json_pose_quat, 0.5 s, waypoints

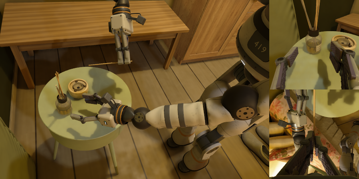R 440 -179 746, 7 72 -69, -66 -49 -57, 2. L 611 -98 617, 72 -60 -35, -64 -77 0, 75. Camera 632 293 1182, -31 -57 -76, -94 32 14
{"right": {"position": [0.440, -0.179, 0.746], "rotation": [0.377, -0.856, 0.336, 0.107], "gripper": 0.002}, "left": {"position": [0.611, -0.098, 0.617], "rotation": [0.194, 0.772, -0.278, 0.538], "gripper": 0.075}}

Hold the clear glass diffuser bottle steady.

{"right": {"position": [0.522, -0.183, 0.798], "rotation": [0.557, -0.641, 0.505, 0.157]}, "left": {"position": [0.611, -0.098, 0.618], "rotation": [0.194, 0.773, -0.277, 0.537]}}
